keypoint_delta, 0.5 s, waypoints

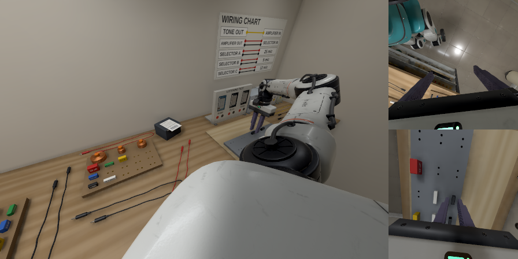R 362 442 638, 0 100 0, -49 0 87, 27. L -324 214 -299, 0 100 0, -44 0 -90, 128. Base. Head -64 35. Camera 1356, 0 57 82, 100 0 0

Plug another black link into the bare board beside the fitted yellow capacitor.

R500517499501500501501500501 L500500500 B500500500 E500500
